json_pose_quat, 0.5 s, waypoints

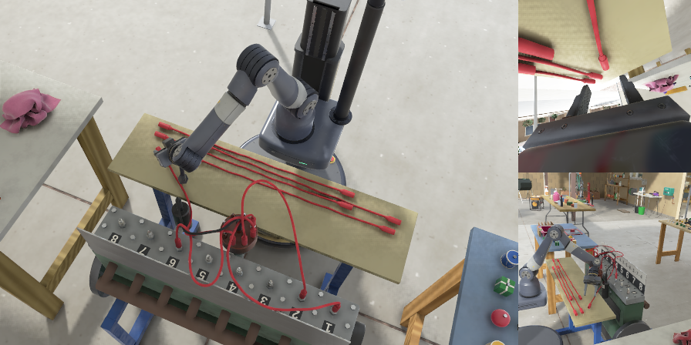R 403 -347 76, -37 -62 -69, 86 -51 -1, 55. Base. Camera 1100 217 1419, -47 -15 -87, -37 93 4
{"arm": {"position": [0.403, -0.347, 0.076], "rotation": [0.194, 0.796, 0.458, -0.344], "gripper": 0.055}, "base": [0.000, 0.000, 0.000]}

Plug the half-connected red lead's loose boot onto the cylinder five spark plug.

{"arm": {"position": [0.404, -0.363, 0.068], "rotation": [0.211, 0.784, 0.449, -0.372]}}
